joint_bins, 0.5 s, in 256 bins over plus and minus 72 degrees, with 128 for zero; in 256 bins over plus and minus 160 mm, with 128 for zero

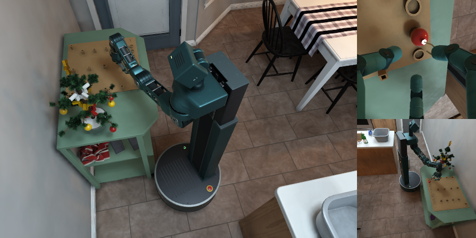R joints 80 73 50 3 -100 153, 150 -580 937, -30 19 -94, -53 78 33, 45, tips 0 -31 152, 27 16 153, -27 15 153. Torso joints 500. Base. Camera 407 507 2048, -27 -46 -85, -88 48 2

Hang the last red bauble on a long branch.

128 128 122 124 132 129 78 128 128 128 128 128 128 128 128 128 128 128 128 128
